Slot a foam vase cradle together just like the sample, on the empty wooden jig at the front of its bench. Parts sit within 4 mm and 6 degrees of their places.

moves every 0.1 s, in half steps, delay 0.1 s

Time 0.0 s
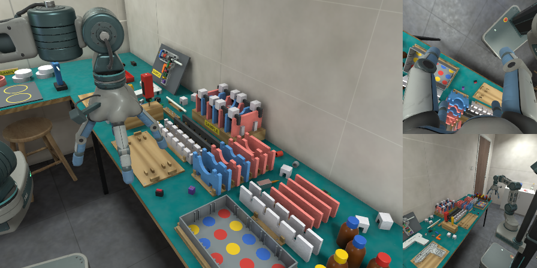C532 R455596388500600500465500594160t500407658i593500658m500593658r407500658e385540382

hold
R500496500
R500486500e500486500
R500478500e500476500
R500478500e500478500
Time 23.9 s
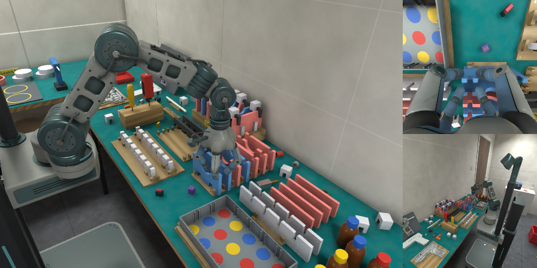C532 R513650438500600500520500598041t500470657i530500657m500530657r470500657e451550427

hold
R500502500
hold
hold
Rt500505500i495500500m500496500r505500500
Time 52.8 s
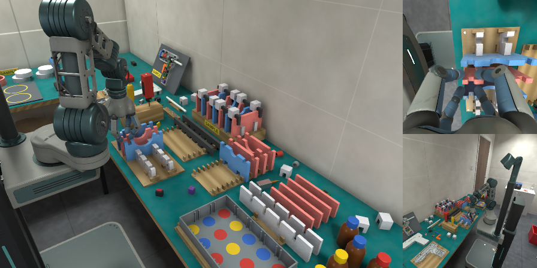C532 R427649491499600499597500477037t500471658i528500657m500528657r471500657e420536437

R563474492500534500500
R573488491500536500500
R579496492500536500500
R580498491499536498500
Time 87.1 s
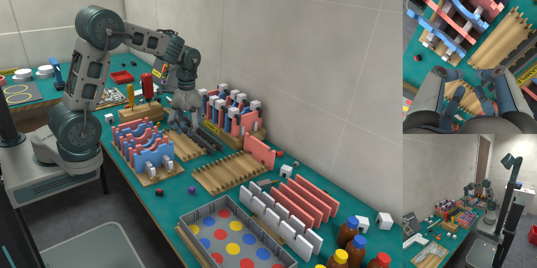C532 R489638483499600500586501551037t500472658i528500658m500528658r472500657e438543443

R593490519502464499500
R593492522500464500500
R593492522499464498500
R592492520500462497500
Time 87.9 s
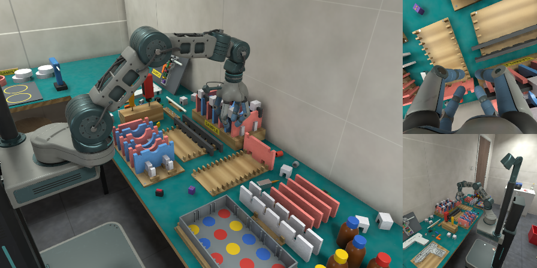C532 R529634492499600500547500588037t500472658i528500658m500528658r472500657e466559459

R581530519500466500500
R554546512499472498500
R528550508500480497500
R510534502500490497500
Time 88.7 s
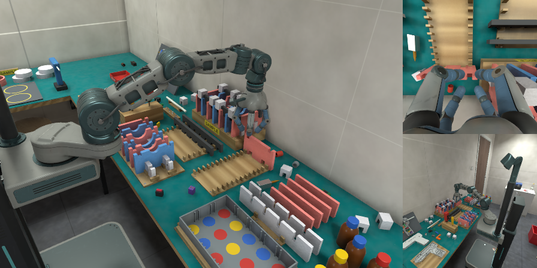C532 R546645496499600500520500598037t500472658i528500658m500528658r472500657e480575468

hold
hold
hold
R503516500e500512497
R503532500e506522498
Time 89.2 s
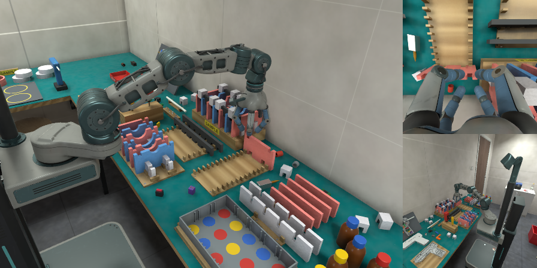C532 R547645496500600500520500598037t500472658i528500658m500528658r472500657e480575468

R503538500
R502530499
R500518500
R500510500
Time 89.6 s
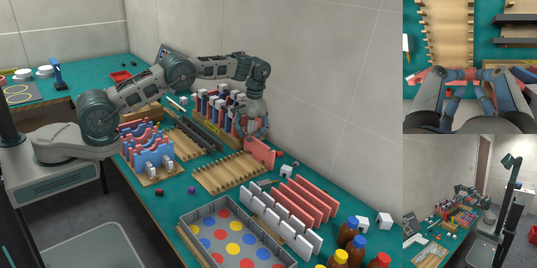C532 R547652496500600500520500598037t500472658i528500658m500528658r472500657e481579468

hold
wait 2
Rt500505500i494500500m500495500r505500500
hold
Rt500505500m500495500r505500500
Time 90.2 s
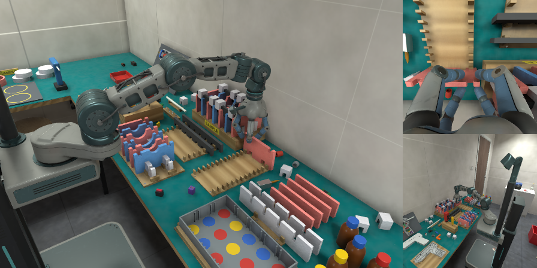C532 R547653496500600500520500598035t500473658i528500658m500527658r473500657e481579468

Rt500505500i494500500m500495500r505500500
Rt500505500i494500500m500495500r505500500
Rt500505500i494500500m500495500r505500500
Rt500501500i498500500m500499500r501500500
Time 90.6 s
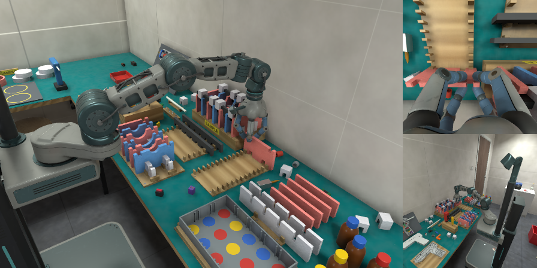C532 R547653496500600500520500598023t500479658i521500658m500521658r479500658e481579468

Rt500503498i494500497m500494497r505500497
Rt500506497i490500495m500490495r510500495
Rt500506497r509500495
R498496501
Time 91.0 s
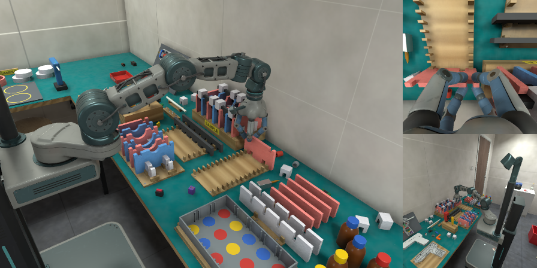C532 R547653496500600500520500598018t500482657i518500657m500518657r482500657e481579468

R498470501r506500497
R496446498500502500500i493500496
R477446491500516500500
R458462483500530500500
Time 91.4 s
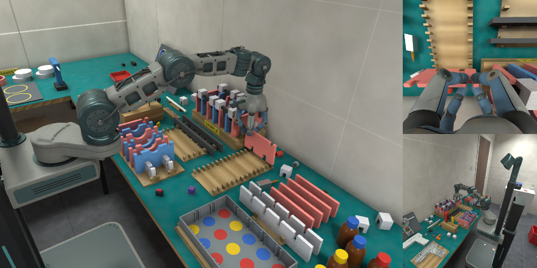C532 R546646496500600500522500598016t500483656i517500657m500517657r483500656e480577468

R444474479500536500500
R441482479500538500500
R438486479500538500500
R437488477501540502500
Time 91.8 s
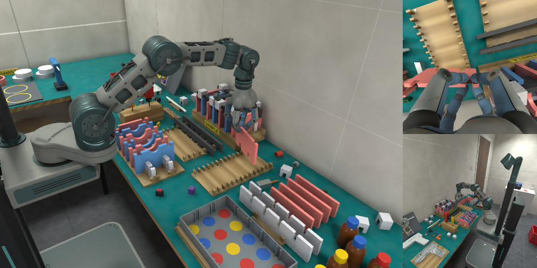C532 R535641491501600500547500588015t500483656i517500656m500517657r483500656e471565461

R437488477501540502500
R438488479501538502500e455468464
R438488479500538503500
R440488477500538503500
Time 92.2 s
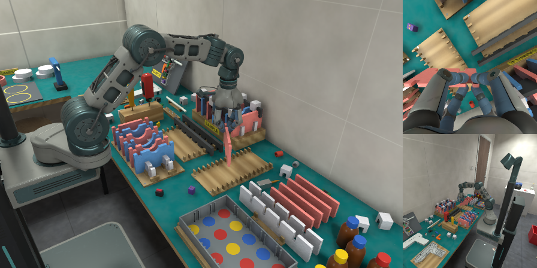C532 R521638487501600500571499571015t500483656i517500656m500517657r483500656e461556454

R438488479500538500500
R438488479500538500500
R437488477500540503500
R438488479500540503500
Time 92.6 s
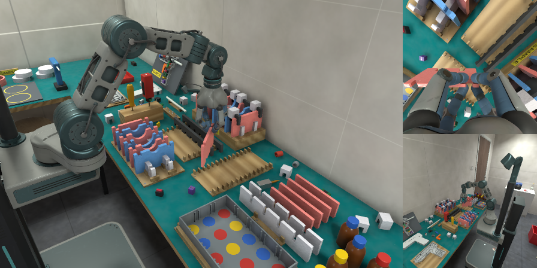C532 R508636482501600500588499548015t500483656i517500656m500517657r483500656e450549447

R438488479500538500500
R440488477500538500500
R440488477500538503500
R439488480500538503500
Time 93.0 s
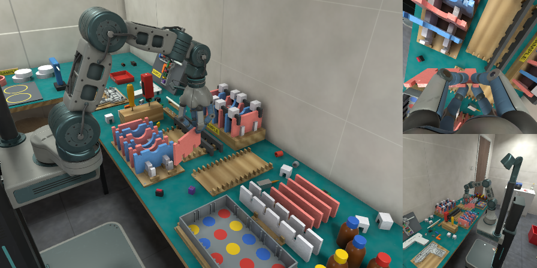C532 R495633477501600500598499521015t500483656i517500656m500517657r483500656e439543441

R438488479501538502500
R438490479501538502500
R441494479498538501500
R448502481498534501500
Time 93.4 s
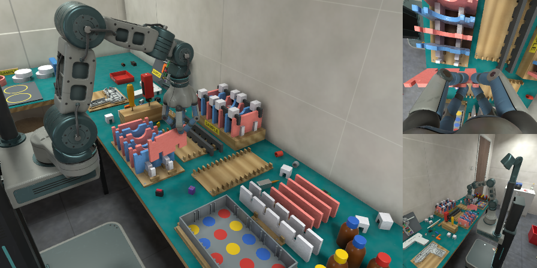C532 R480631472501600500599499489015t500483656i517500656m500517657r483500656e426538432

R467530488501520502500
R489552496
R500542500
R501518502498500501500
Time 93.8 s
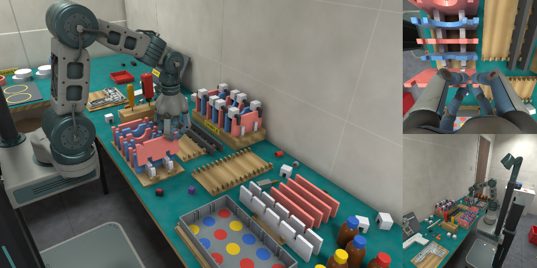C532 R476638470500600500598500480015t500483656i517500656m500517657r483500656e425538431

R499504498
hold
hold
hold
hold
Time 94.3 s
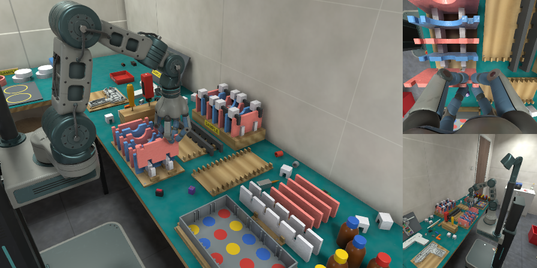C532 R476639470500600500598500480015t500483656i517500656m500517657r483500656e426538432

R501518502502498499500
R503538503
R501542502500498497500e513514510
R500536500
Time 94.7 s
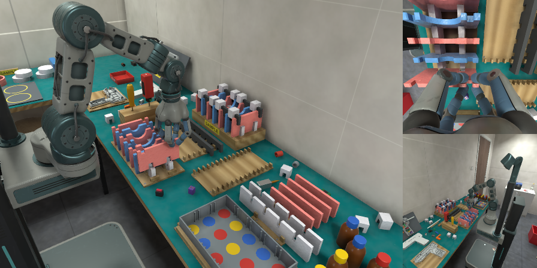C532 R476644471500600500598500481015t500483656i517500656m500517657r483500656e427539434

R499528498
R501526502
R501526502i494500497r504500498
R500522500
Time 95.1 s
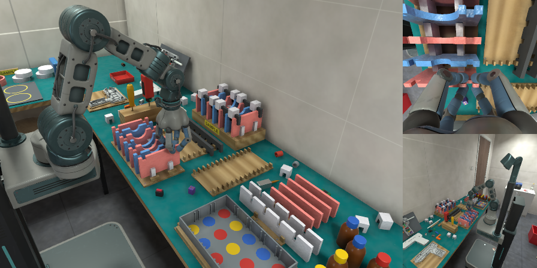C532 R476651471501600500598499481015t500483656i517500656m500517657r483500656e430541435

R500514500
hold
hold
Rt500502499i495500498m500495497r503500499
Rt500501499i498500499m500498499r501500499
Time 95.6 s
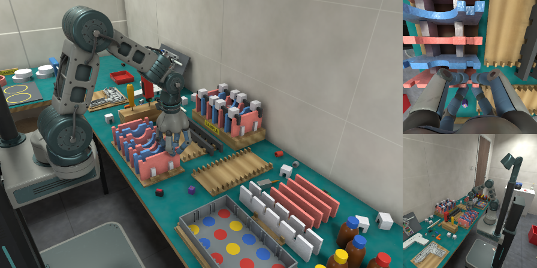C532 R476653471501600500598499481015t500483656i517500656m500517656r483500656e431542437

Rt500499500i501500500m500501500r499500500
Rt500497500i503500500m500503500r497500500
Rt500495500i505500500m500505500r495500500
Rt500490501i510500501m500510501r490500501
Rt500491501i511500501m500510501r490500501
Rt500494501i507500501m500506501r495500501
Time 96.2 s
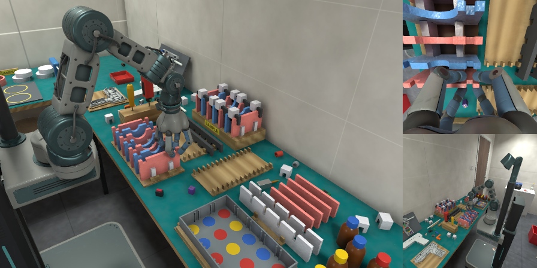C532 R476653471501600500598499481030t500475657i524500657m500524657r475500656e431542437

R500496500t500499500i502500500m500502500
R500478500
R500460503500496500500
R503458510500486500500
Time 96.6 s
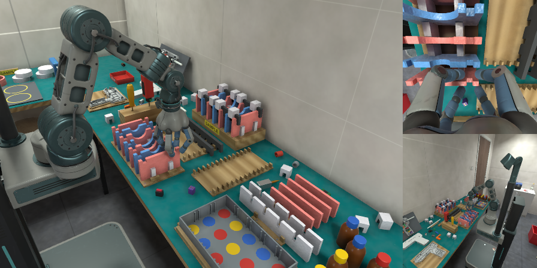C532 R476650471501600500598499481037t500472657i528500657m500528657r472500657e430541436

R507468521500474500500
R510480534498466501500
R512490542498464501500
R514498545500464500500
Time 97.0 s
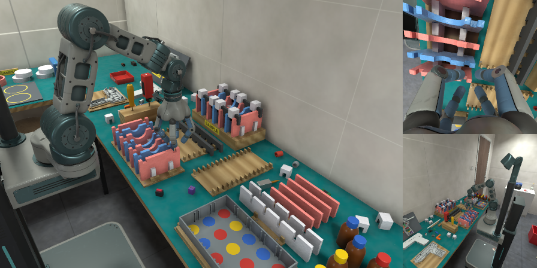C532 R477644476501600500600499501037t500472657i528500657m500528657r472500657e429540436

R513502544500462500500
R513504544500462500500
R513504544500464500500
R513504544500464500500
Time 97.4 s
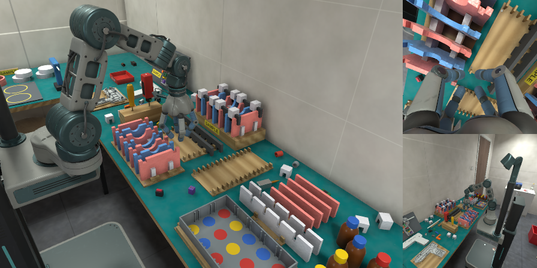C532 R480644485501600500596499529037t500472657i528500657m500528657r472500657e434542442

R513504544500464500500
R513506544500464500500
R513506544500464500500
R513504544500464500500
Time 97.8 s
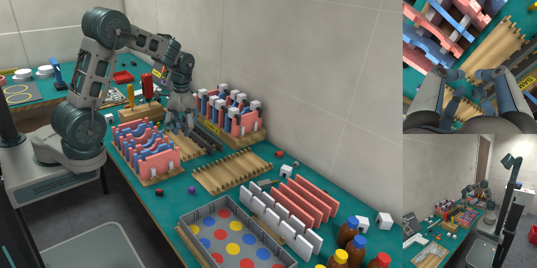C532 R483645495500600500585500553037t500472657i528500657m500528657r472500657e439544449

R514504545500464500500
R513504544499464498500
R513504544500464497500e512518527
R513504544502462499500
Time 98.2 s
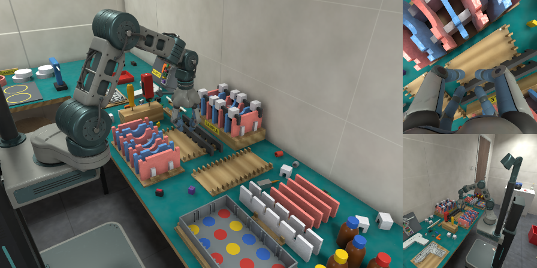C532 R486646504500600500567500574037t500472657i528500657m500528657r472500657e443546457

R513506541500462500500
R513510544500464500500
R513512544500464500500
R512516539500464500500
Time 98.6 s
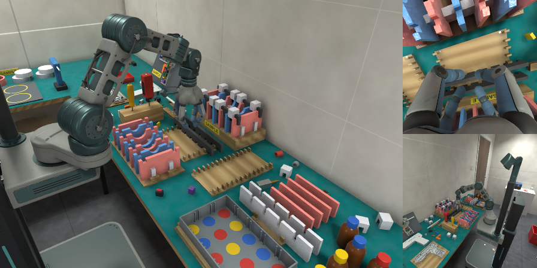C532 R489648514500600500544500590037t500472657i528500657m500528657r472500657e446550463

R511522535500466500500
R506530523500472500500
R503532510502480499500
R501524504
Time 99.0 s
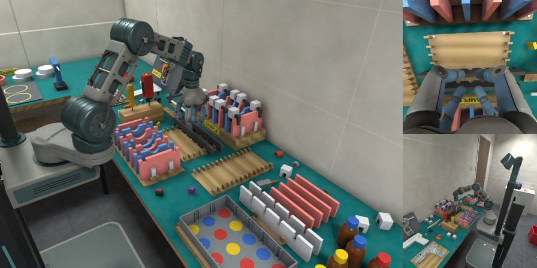C532 R491653520500600499522501597037t500472657i528500657m500528657r472500657e450554470

R500512500
R500504500500500500500
hold
hold
R500516497
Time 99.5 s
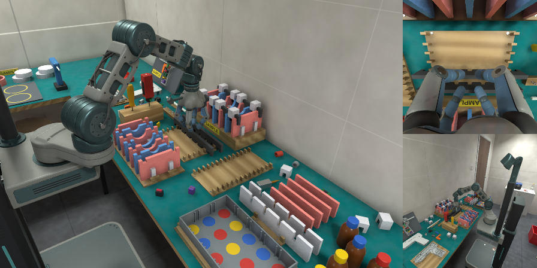C532 R491656520500600500520500598037t500472657i528500657m500528657r472500657e451556471

R502532496
R503536497
R500530500
R498518501
